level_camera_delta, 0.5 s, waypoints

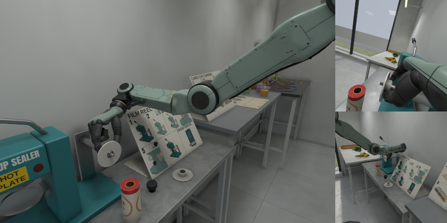R -206 332 586, 9 86 -50, -62 -35 -71, 18, tips 20 30 148, 21 81 150, 8 54 76, -14 51 67. Base. Camera 1297, 0 32 95, 100 1 0

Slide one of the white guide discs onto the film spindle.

R492500507505503506485t502518496i503481495m500499501r500500501
